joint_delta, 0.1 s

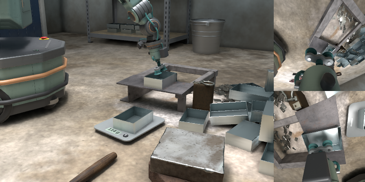R joints 108 -14 -7 76 -4 -20 59, 664 -188 150, 23 -8 -97, -70 -71 -11, 40. L joints 130 -1 31 86 15 -39 71, 601 27 355, 7 -24 -97, 87 -45 17, 40. Torso joints 18. Camera 340 -1299 458, 19 93 -32, 98 -20 -1

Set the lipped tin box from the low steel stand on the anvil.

R453477493439532447511500
